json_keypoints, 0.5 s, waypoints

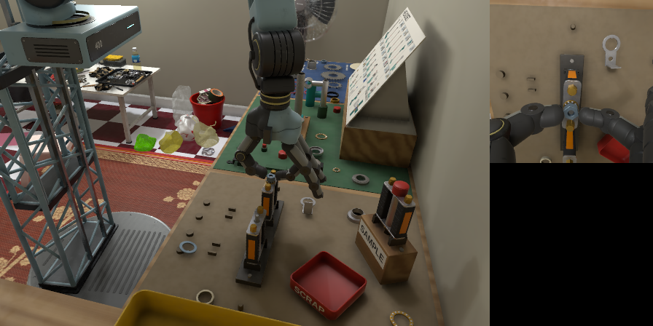R 614 -234 888, 0 0 -100, 99 -16 0, 17, tips 0 -21 158, 30 108 170, 0 19 159, -30 108 169. Base. Camera 634 -916 1359, -10 84 -54, 99 12 0
{"arm": {"points": [613.7, -234.5, 1007.5, 595.3, -231.2, 887.5, 632.2, -237.1, 887.5], "thumb": [0.0, -21.4, 157.6], "index": [30.3, 108.2, 170.2], "middle": [0.0, 19.3, 158.8], "ring": [-30.3, 108.0, 169.0]}, "base": [0.0, 0.0, 0.000]}

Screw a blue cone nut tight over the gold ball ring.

{"arm": {"points": [613.3, -233.1, 1007.7, 600.0, -244.0, 887.7, 626.6, -222.0, 887.7], "thumb": [0.0, -21.8, 157.7], "index": [30.3, 125.2, 157.2], "middle": [0.0, 19.2, 160.7], "ring": [-30.3, 125.0, 156.9]}}
